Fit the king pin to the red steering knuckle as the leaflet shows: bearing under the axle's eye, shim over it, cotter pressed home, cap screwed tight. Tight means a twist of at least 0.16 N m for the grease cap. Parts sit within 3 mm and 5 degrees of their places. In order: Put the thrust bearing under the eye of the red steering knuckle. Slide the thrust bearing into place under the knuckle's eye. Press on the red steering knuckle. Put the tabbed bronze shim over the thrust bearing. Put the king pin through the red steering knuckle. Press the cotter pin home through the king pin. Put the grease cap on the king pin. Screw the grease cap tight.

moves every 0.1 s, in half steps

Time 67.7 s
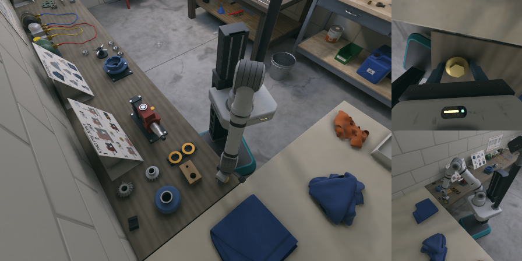C557 R531769345500600500438500421065e541627384

hold
R500498500500500500500
hold
hold
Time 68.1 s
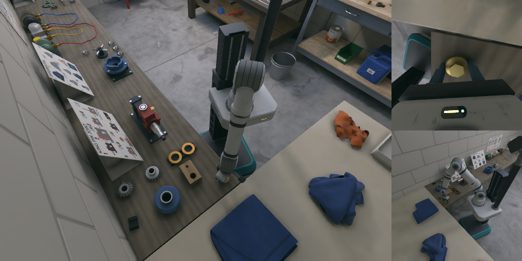C557 R531769345500600500438500421055e541627384

hold
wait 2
R496472505
R487446510500498500500
R462426531500494500500
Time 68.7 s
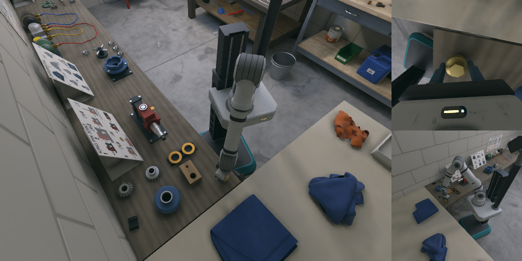C557 R529762346500600500439500421055e542623388

R435426553500488500500
R418428567500486500500
R412430572500486500500
R410434574500486500500
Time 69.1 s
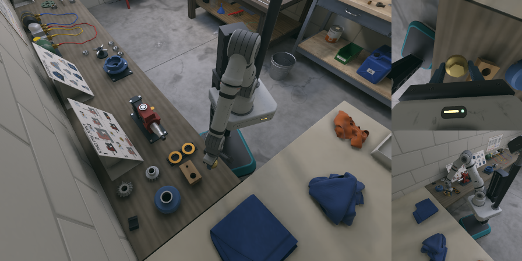C557 R513747360500600499447499415055e537613406

R408436574502486501500
R406440576502486501500
R406442576502486501500
R405444577502488501500
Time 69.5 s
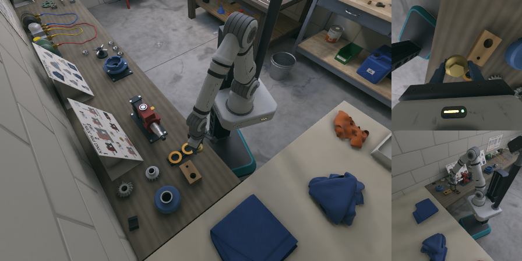C557 R494735376500600499455500411055e535608421

R403446576502488501500
R402448577500486500500
R402452577500486500500
R401454579502486501500
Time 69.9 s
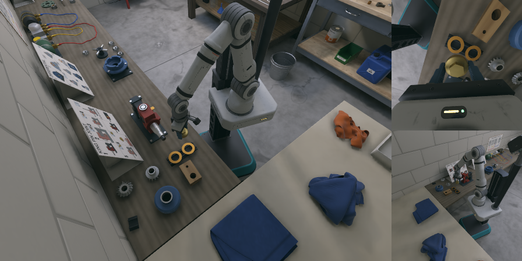C557 R475725393501600499463499407055e533606431

R401456579502486501500
R398460579502486501500
R397464581502486501500
R397468581502486501500
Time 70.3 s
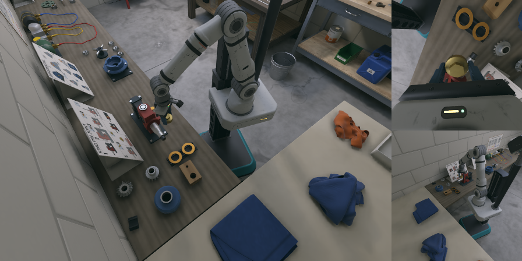C557 R455717409500600500473500404055e528607436

R398472582500486500500
R402480577500484500500
R411488569500484500500
R433494553502488501500
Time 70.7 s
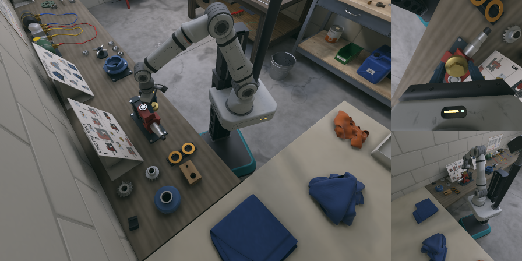C557 R437713425501600499483500401055e518610440

R454496537502492501500
R476496519
hold
hold
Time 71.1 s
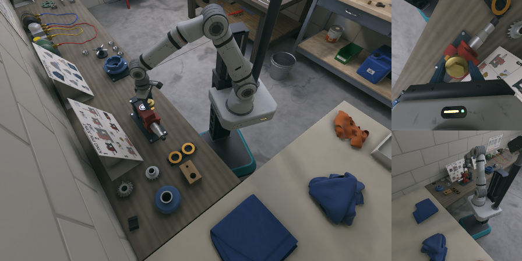C557 R433713429501600500486500401055e514612442

hold
hold
R476510501499496502505
R455518504499492502500
